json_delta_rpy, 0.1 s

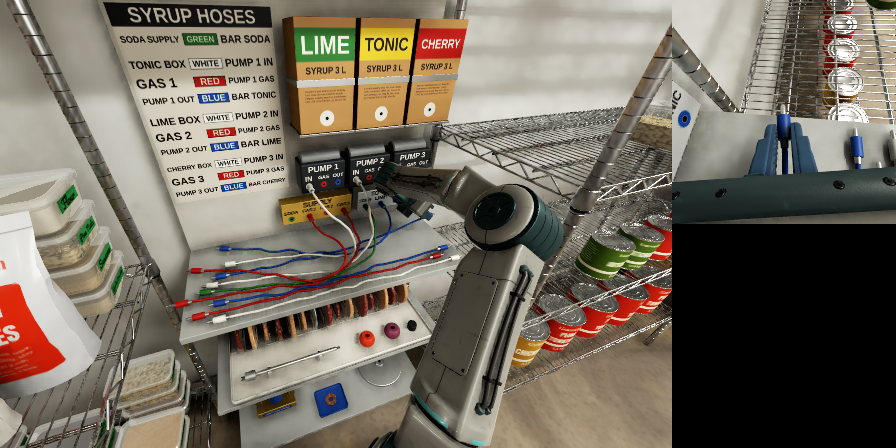R 568 -427 72, 8 -71 -70, -99 -10 -1, 13. Base. Head -23 34. Camera 5 115 531, 76 -33 -56, -39 -92 0

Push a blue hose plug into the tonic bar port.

{"arm": {"position": {"x": -0.2, "y": -0.9, "z": 6.0}, "rotation": {"roll": 0.0, "pitch": 0.1, "yaw": 4.4}, "grip": 0.00}}
